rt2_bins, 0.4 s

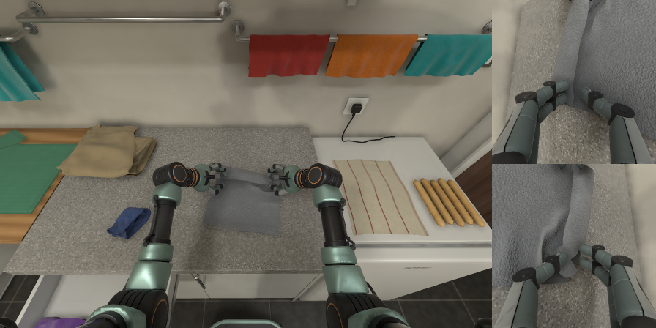R 593 -94 186, 49 50 -72, 83 0 56, 16, tips 0 -18 145, 12 16 147, -12 16 147. L 599 88 184, 48 -50 -72, -83 0 -56, 16, tips 0 17 146, 12 -15 147, -12 -16 146. Base. Head 0 50. Camera 130 0 837, 64 0 -77, 0 -100 0

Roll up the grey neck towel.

0 128 128 130 128 128 128 204 128 125 128 128 131 128 128 131 128 128 127 129 128 128 128 214 128 131 128 128 124 128 128 125 128 128 128 128 128 128
